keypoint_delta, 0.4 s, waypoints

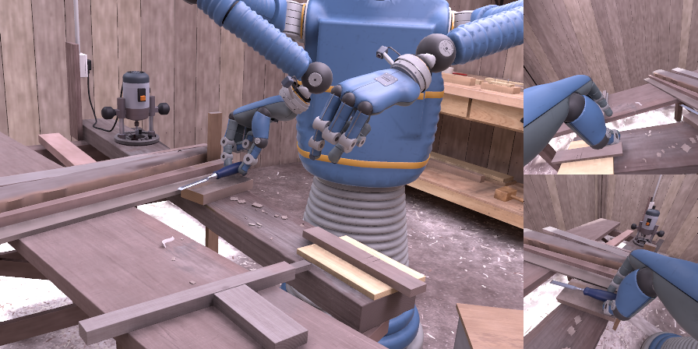R -46 443 1484, -27 91 -31, -77 -1 64, 12, tips 26 48 198, 29 99 200, 11 72 101, -19 69 90. L 155 309 1166, -41 91 3, 64 27 72, 25, tips 26 -39 198, 28 -110 200, 11 -70 119, -18 -65 107. Camera 510, 2 30 95, 100 -5 0

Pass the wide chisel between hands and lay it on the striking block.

R502513501488499507506500492t504524493i504476492m500500500r500500500 L500500500498499497504501503t500500500i500500500m500500500r500500500
